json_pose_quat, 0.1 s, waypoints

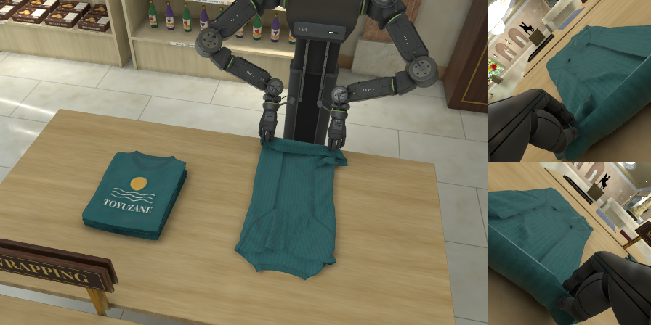R 420 -124 866, 4 0 -100, 100 2 4, 2, tips 12 27 104, 18 41 105, 3 41 107, -11 39 103, -24 40 92. L 413 109 864, 4 0 -100, -100 -2 -4, 0, tips 13 -38 101, 18 -48 106, 4 -46 105, -10 -40 102, -24 -42 92. Base. Camera 1723 15 2055, -69 -13 -71, -20 98 1
{"right": {"position": [0.420, -0.124, 0.866], "rotation": [0.013, 0.700, 0.714, 0.015], "gripper": 0.002, "thumb": [0.012, 0.027, 0.104], "index": [0.018, 0.041, 0.105], "middle": [0.003, 0.041, 0.107], "ring": [-0.011, 0.039, 0.103], "little": [-0.024, 0.040, 0.092]}, "left": {"position": [0.413, 0.109, 0.864], "rotation": [0.017, -0.716, 0.698, -0.014], "gripper": 0.000, "thumb": [0.013, -0.038, 0.101], "index": [0.018, -0.048, 0.106], "middle": [0.004, -0.046, 0.105], "ring": [-0.010, -0.040, 0.102], "little": [-0.024, -0.042, 0.092]}, "base": [0.000, 0.000, 0.000]}

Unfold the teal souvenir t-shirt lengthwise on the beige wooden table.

{"right": {"position": [0.413, -0.125, 0.855], "rotation": [0.001, 0.703, 0.711, 0.000], "gripper": 0.001, "thumb": [0.017, 0.061, 0.087], "index": [0.015, 0.020, 0.094], "middle": [0.005, 0.029, 0.100], "ring": [-0.011, 0.038, 0.102], "little": [-0.023, 0.040, 0.092]}, "left": {"position": [0.406, 0.109, 0.852], "rotation": [0.019, -0.716, 0.698, -0.016], "thumb": [0.018, -0.063, 0.087], "index": [0.016, -0.027, 0.096], "middle": [0.004, -0.037, 0.101], "ring": [-0.010, -0.041, 0.102], "little": [-0.023, -0.043, 0.092]}, "base": [-0.001, 0.000, 0.000]}
